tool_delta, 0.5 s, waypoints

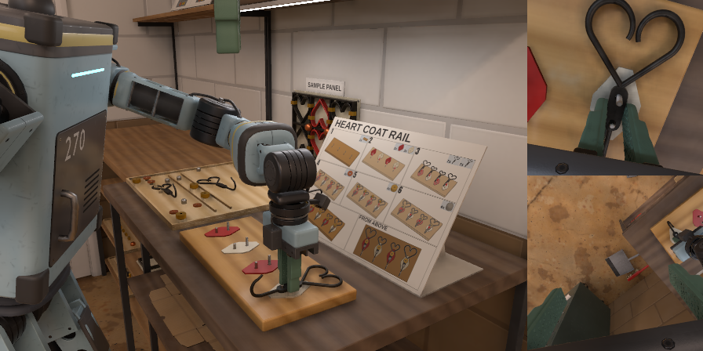R -35 -1 498, 0 100 0, -4 0 100, 110. L 39 417 727, 0 100 0, 48 0 -88, 18. Base. Camera 457, 0 29 96, 100 2 0

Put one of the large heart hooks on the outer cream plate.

R500500500 L500500502501501500510 B500500500
